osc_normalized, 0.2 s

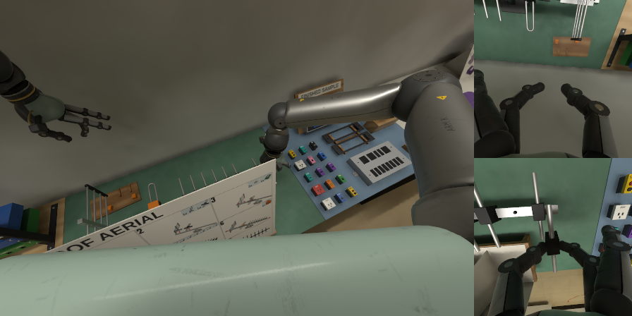R 459 -162 178, 2 -6 -100, 37 -93 6, 15, tips 0 -17 143, 23 82 144, 0 15 146, -23 87 141. L 505 480 413, 0 0 -100, -35 94 0, 26, tips 0 22 145, 23 -102 129, 0 -21 146, -23 -103 129. Base. Camera 124 -3 847, 52 -4 -85, -7 -100 0

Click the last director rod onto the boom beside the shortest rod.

[0.072, 0.248, 0.114, -0.012, 0.004, -0.036, 0.99, 0.000, 0.000, 0.000, 0.000, 0.000, 0.000, 0.000, 0.000, 0.000, 0.000, -0.032, 0.021, -0.001, 0.002, 0.000, 0.000, 0.000, 0.000, 0.58, 0.000, 0.000, 0.000, 0.000, 0.000, 0.000, 0.000, 0.000, 0.000, 0.000, 0.000, 0.000, 0.000, 0.000, 0.000]
